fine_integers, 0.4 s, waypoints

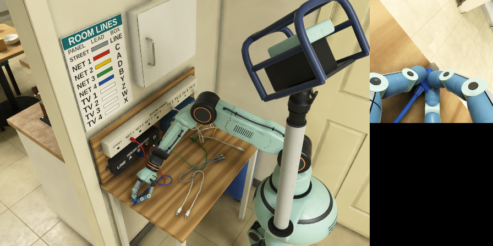R 519 358 21, 3 77 -64, 90 25 34, 6, tips 0 -15 146, 3 2 144, -12 8 146. Base. Camera -186 913 1200, 46 -61 -64, -80 -60 -1
51880,35786,2067,-13560,-21100,-10110,618,0,-1524,14610,308,179,14434,-1178,839,14594,0,0,0

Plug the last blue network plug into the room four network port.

51807,35722,3618,-13551,-21114,-10084,0,0,-920,14382,-73,-68,14209,-471,135,14166,-68,29,-1
